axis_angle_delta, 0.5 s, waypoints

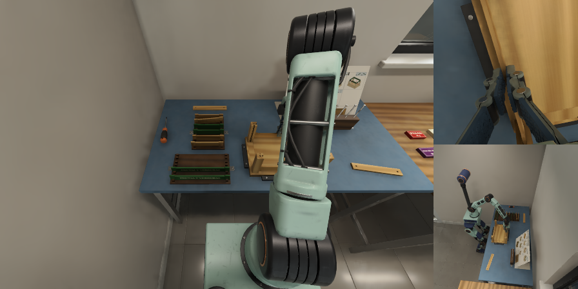R 542 -181 72, -1 1 -100, -100 -1 1, 5. Base. Head 0 53. Camera -5 135 688, 61 0 -79, 0 -100 0

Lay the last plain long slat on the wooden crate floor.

position: 0.0 0.0 -1.8; rotation: -0.63 -0.77 0.07 0.4; gripper: 0.0
base: 0.1 -0.1 0.0
head: 0.1 0.0
